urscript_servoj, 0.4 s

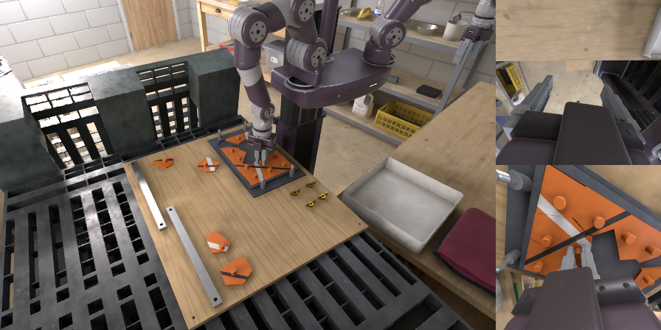R joints 85 25 62 112 -1 -19 -31, 82 -371 943, 0 0 -100, -80 -60 0, 15. L joints 65 28 -12 122 0 43 -66, 219 507 1207, 0 0 -100, 0 -100 0, 94. Torso joints 895. Base. Camera 822 -843 1672, -66 37 -65, 50 87 -1
servoj([1.4860, 0.4433, 1.0756, 1.9499, -0.0131, -0.3384, -0.5419]) # right
rq_move(215) # right
servoj([1.1395, 0.4868, -0.2145, 2.1206, 0.0080, 0.7498, -1.1452]) # left
rq_move(0) # left
set_torso([0.895])
set_base([0.000, 0.000, 0.0000])

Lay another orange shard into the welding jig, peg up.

servoj([1.4874, 0.4430, 1.0756, 1.9506, -0.0143, -0.3382, -0.5417]) # right
rq_move(174) # right
servoj([1.1406, 0.4868, -0.2145, 2.1206, 0.0084, 0.7498, -1.1464]) # left
set_base([0.000, 0.000, 0.0001])
